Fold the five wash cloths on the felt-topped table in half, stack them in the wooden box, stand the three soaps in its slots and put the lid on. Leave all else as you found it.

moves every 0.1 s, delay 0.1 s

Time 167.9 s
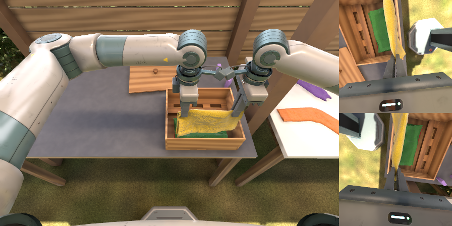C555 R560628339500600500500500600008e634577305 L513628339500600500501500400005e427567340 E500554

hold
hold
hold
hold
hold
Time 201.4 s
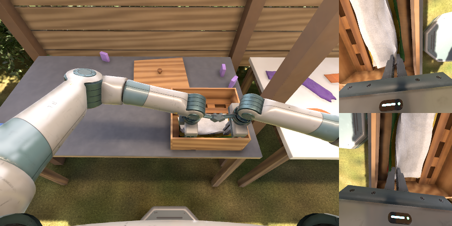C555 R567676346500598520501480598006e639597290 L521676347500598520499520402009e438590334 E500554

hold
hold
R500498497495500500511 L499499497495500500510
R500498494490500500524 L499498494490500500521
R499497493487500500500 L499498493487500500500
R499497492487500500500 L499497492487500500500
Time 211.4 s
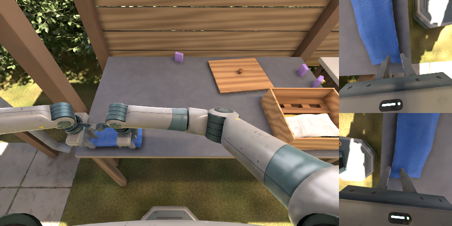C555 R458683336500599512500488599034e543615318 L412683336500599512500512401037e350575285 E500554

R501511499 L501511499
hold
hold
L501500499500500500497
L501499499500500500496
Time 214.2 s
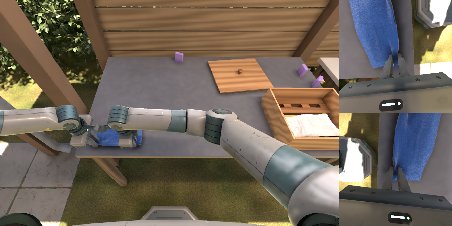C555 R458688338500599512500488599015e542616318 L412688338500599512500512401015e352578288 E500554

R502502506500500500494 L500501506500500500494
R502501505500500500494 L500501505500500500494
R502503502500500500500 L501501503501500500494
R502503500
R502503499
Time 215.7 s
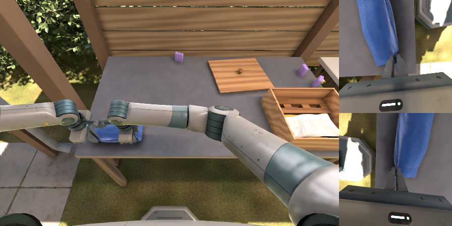C555 R459682340500599512500488599005e543614319 L413681340500599512500512401010e352576288 E500554

R514456503 L513456502
R516457504 L516455504499500500500
R518457506 L518456506e505483514
R522459507499500500500 L522458507
R526460509e520479515 L526460508499500500500
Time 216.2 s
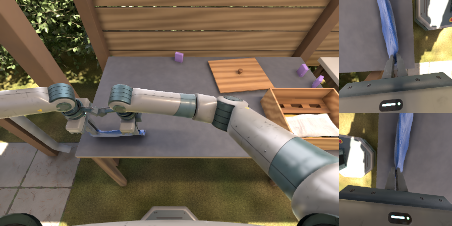C555 R464665342500599512500488599005e548608325 L418664342500599511500511401010e351570289 E500554

R532462510498500500500e527470519 L532462510
R538463512e533466520 L538463512498500500500
R545465515498500499500e542459521 L545465515
R552466517e548459518 L551466518498500501500
R558468520497500500500e552462513 L557468519498500501500
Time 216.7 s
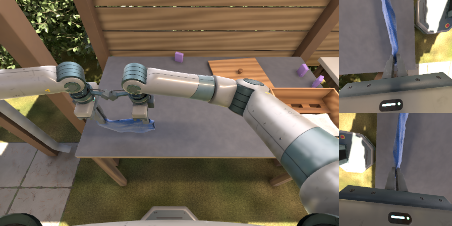C555 R478650347500599511500489599005e560597331 L432650347500600510500510400010e357565300 E500554

R562469521 L562469520
R564472521497500500500 L565471521498500500500
R565474522 L566474522
R565477522498500499500 L565477522
R563479522 L563479522499500500500
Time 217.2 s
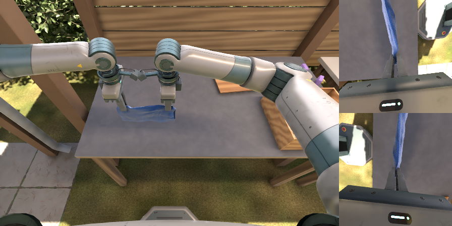C555 R502639356500600508500492600005e582584334 L456638356500600507500507400010e375562319 E500554

R562482521498500500500 L561482520499500500500e559492535
R560483520498500500500 L560483520498500500500
R559485520498500499500 L559484519
R557486519498500499500 L558485519499500499500
R556487519498500499500 L555487518499500499500
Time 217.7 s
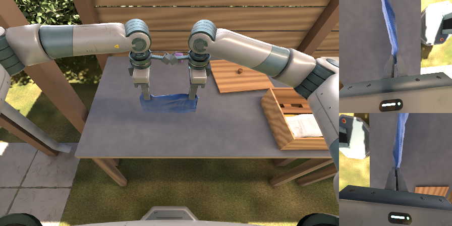C555 R526632364500600505500495600005e601578329 L480632364499600504500504400010e398558332 E500554

R554488518 L553488518
R552489518498500500500 L551489517499500500500
R549490517 L550490517499500500500
R547492516 L547492516
R544493515499500499500 L544494515499500500500
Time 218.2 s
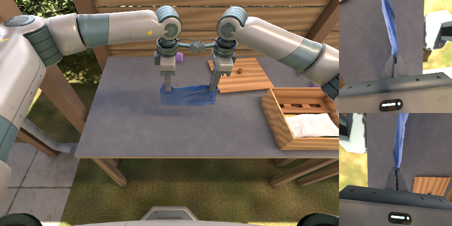C555 R547628372500600502500498600005e615574324 L501627372500600502500502400010e419557339 E500554

R541495513 L540495514
R538495512499500499500 L537496512
R534497511 L534497511500500499500
R530497510499500500500 L530497509
R520498507 L520498506
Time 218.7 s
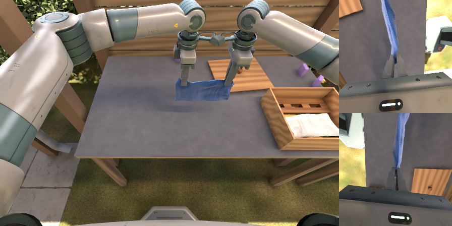C555 R562626377500600501500499600005e622571319 L516626377499600500500500400010e438556341 E500554

L510499503500500500500
hold
hold
hold
hold
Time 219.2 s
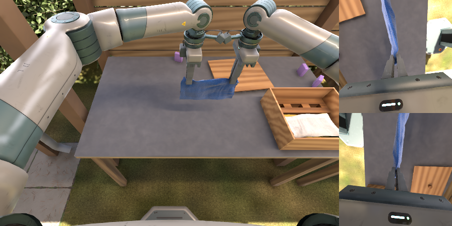C555 R566626379500600501500499600005e624570318 L520626379500600500500500400010e444556341 E500554

hold
hold
R498499498 L498499498
hold
hold
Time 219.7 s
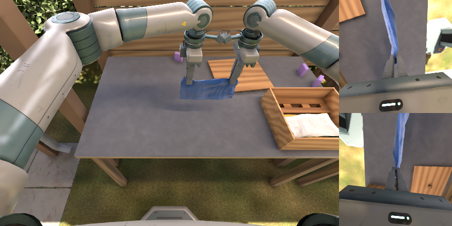C555 R566626379500600501500499600005e624570318 L520626379500600500500500400010e444556341 E500554

hold
hold
hold
B500499500
B500496500
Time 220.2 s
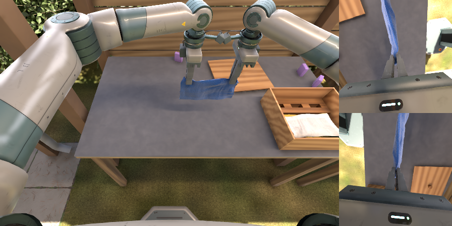C555 R566626379500600501500499600005e624571318 L520626379500600500500500400010e443556341 E500554

B500490500
B500482500
L501499499 B499474500
B499467500
B499461500
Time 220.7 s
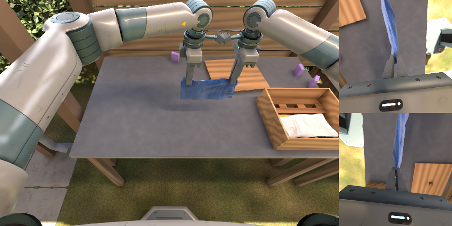C555 R567626379501600500500500600005e624571318 L521626379500600500500500400010e443556341 E500554

B500455501
B499450501
B499444501
B499440500
B499436500
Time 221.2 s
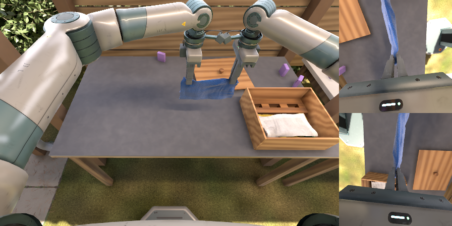C555 R567626379501600500500500600005e622571317 L521626379500600500500500400010e441556341 E500554

B499434500
B499431501
B499430501
B499429501
B499430500
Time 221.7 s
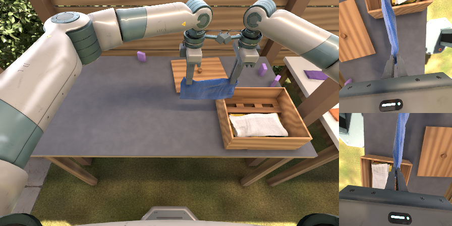C555 R566626379500600501500499600005e621571318 L520626379500600500500500400010e440556341 E500554

B499431500
B498434500
B499436501
B499440501
B499444501
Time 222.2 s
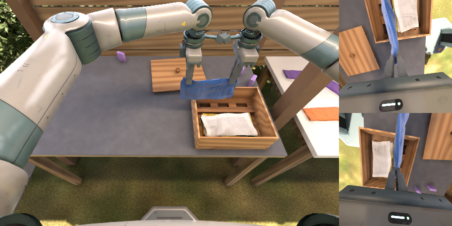C555 R566626379500600501500499600005e621571318 L520626379499600500500500400010e440556341 E500554

B499450500
B499455500
B499461500
B499468501
B500475500
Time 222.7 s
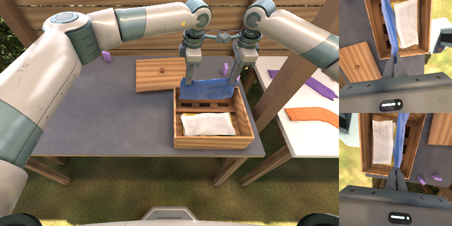C555 R566626379500600501500499600005e622571318 L520626379499600500500500400010e441556341 E500554

B500482500
B500489500
hold
hold
hold
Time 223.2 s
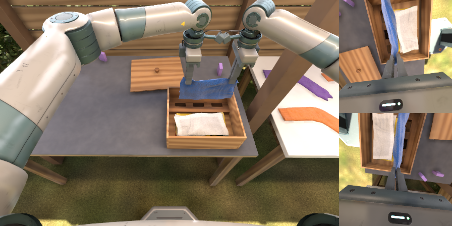C555 R565626379500600500500500600005e623571318 L520626379499600500500500400010e442556341 E500554

hold
hold
hold
hold
hold
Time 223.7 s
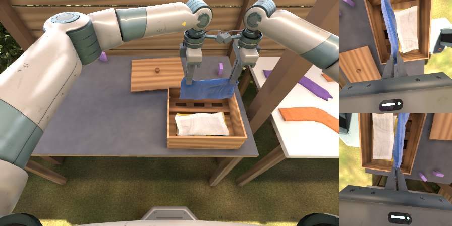C555 R566626379500600501500499600005e624571318 L520626379500600500500500400010e443556341 E500554

hold
hold
hold
hold
R498502499 L498503499
R496506499 L496506499
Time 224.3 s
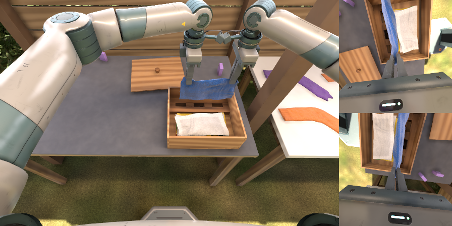C555 R566626379500600501500499600005e624571318 L520626379500600500500500400010e443556341 E500554

R494510499 L494510499
R493512499500501500500 L493512500
R493514498 L492514500500501500500
R494515498 L493515500
R495516499 L494516500
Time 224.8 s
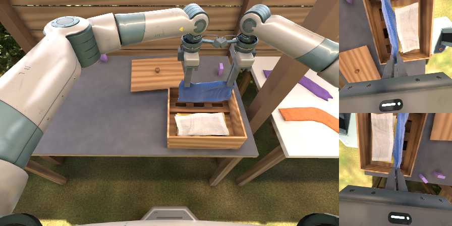C555 R564631379500600500501500600005e623573318 L518631379500600500500500400010e442558341 E500554

R496517499499501500500 L496518500500501499500
R497520500 L497520501
R498522500 L498522501
R498524501500500500500 L498524501
R499525501 L499525501501500500500
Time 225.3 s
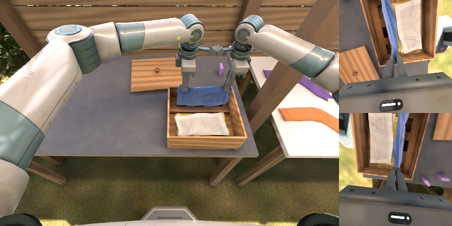C555 R563639379500600500501500600005e622577318 L517639380500600500499500400010e441563341 E500554

R499524500 L499524501
R500520499 L499521499
R499515491501500500500 L499516491501500500500
R499510483502500500500 L498511483502500500500
R499506476503500500500 L498506476503500500500
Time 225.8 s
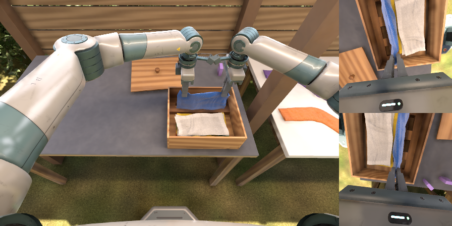C555 R563648379500600500501500600005e621581317 L517648379500600501499501400010e442568340 E500554

R498504472504500500500 L498504473504500500500
R498504472504500500500 L499504472504500500500
R499505473504500500500 L498505473504500500500
R499507473504500500500 L499507473504500500500
R499509474504500500500 L499509473504500500500
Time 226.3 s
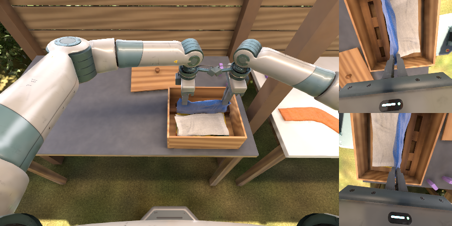C555 R563650369500600506501494600005e627584311 L517650370500600506499506400010e437569340 E500554

R499510475504500500500 L499511474504500500500
R499511476504500500500 L498512476504500499500
R499513478504500500500e509506488 L498514477504500500500
R499515479504500500500e508506488 L498515479503500500500
R498517481504500500500 L499516481503500500500
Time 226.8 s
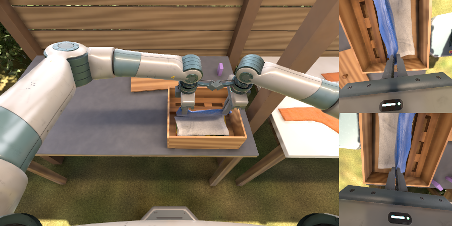C555 R563655360500599512501488599005e633586305 L517655360500599512499512401010e434572339 E500554

R499518482 L499517483503500500500
R499518485503500500500 L499518484503500500500
R499517486 L499518485
R499517487503500500500 L499517487502500499500
R499517488 L499517488502500499500
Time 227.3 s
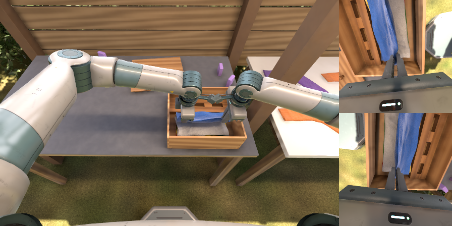C555 R563663354500599515501485599005e635590300 L517662354500599516499516401010e434577338 E500554

R499516489503500500500 L499516488502500500500
R499514489 L499515489502500500500
R499513490502500499500 L499514490502500500500
R499512490502500500500 L499513491502500500500
R499512492 L499511491
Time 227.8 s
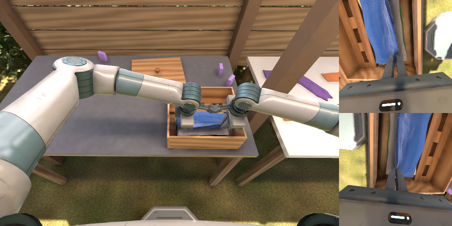C555 R563669350500598518501482598005e636593297 L517669350500598518499518402010e434582337 E500554

R499510493502500500500 L499509492
R499506495 L499506494501500500500
R499503496
hold
hold
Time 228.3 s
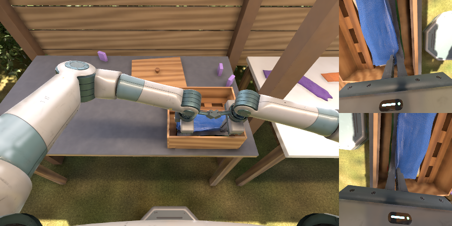C555 R563673348500598520501480598005e637595295 L517672348500598520499520402010e434585336 E500554

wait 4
L498499499
hold
hold
R499498498495500500511 L499499497495500500510
R499498495490500500525 L499498495490500500520
R499497493487500500500 L499498493487500500500
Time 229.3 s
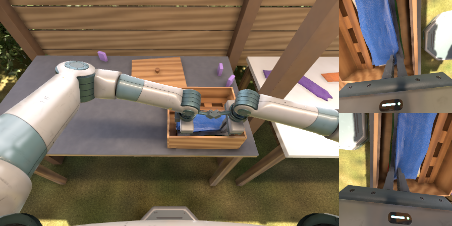C555 R563672347500598518501482598025e636595295 L516673348500598518499518402025e434585336 E500554

R499497492487500500500 L499497492487500500500
R499496493491500500500 L499496493
R498493496 L499494495
R499489497 L500489497
R499484498 L499484499
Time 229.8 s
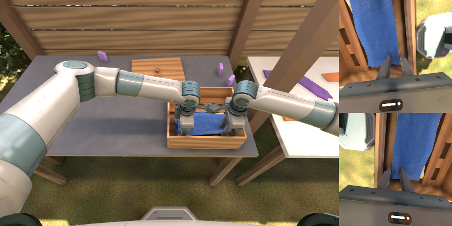C555 R563671345500600504501496600030e635594298 L516671345500600505499505400030e434584336 E500554

R499478499 L499478499
R499474499500500499506 L499474499499500500506
R499470500499500499500 L499470500
R499469501498500500508 L499469501498500500508
R499469503 L499469503498500500500
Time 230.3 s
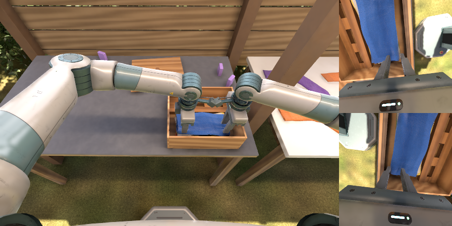C555 R563662345500600504501496600044e635591299 L517662346500600504499504400044e433580337 E500554

R499470507497500500506 L499471507498500500506
R499474508 L499474509497500500500
R499478509498500500500 L499478509
R499486506498500500500 L499486506
hold
